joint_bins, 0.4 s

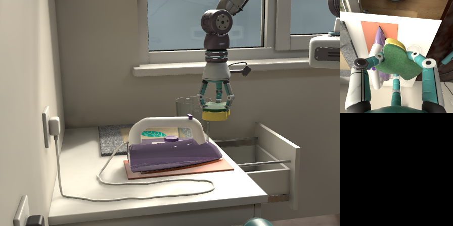R joints -57 64 75 41 -52, 308 381 983, 0 0 -100, -33 94 0, 38, tips 0 -27 123, 22 13 123, -21 12 123. Torso joints 810. Camera -232 1386 1232, 55 -80 -22, -83 -56 -2

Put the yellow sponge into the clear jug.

159 114 142 130 155 48 128 128 128 127 128 128 128 128 128 128
